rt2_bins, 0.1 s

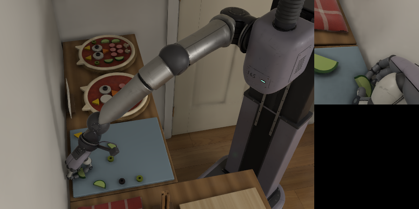R 679 -229 8, 0 0 -100, 100 -8 0, 10, tips 14 23 90, 15 54 91, 5 36 62, -8 34 55. Base. Camera 929 390 987, -48 -50 -72, -73 68 1

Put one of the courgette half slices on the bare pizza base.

0 128 128 129 128 128 128 255 128 128 128 128 128 128 128 128 128 128 128 128 128 128 128
